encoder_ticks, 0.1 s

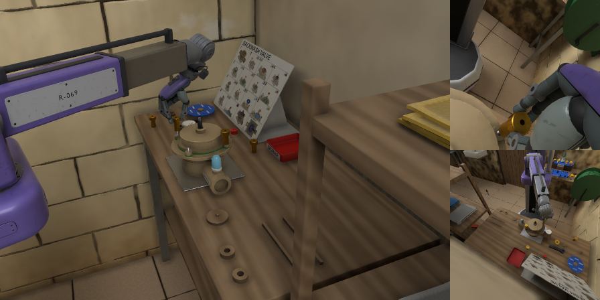R joints -18 88 201 22 -114 -137, 599 229 165, 5 -3 -100, -94 35 -6, 19, tips 15 29 122, 24 64 123, 5 62 123, -8 29 64, -17 31 56. Torso joints 701. Base. Camera 89 -831 694, 48 73 -49, 83 -56 -4
1844,3044,201,2294,751,485,19,15,29,122,24,64,123,5,62,123,-8,29,64,-17,31,56,701,0,0,2048

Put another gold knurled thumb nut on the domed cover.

1844,3033,201,2292,762,480,4,17,46,116,22,53,120,5,54,120,-8,29,63,-17,31,57,702,0,0,2048
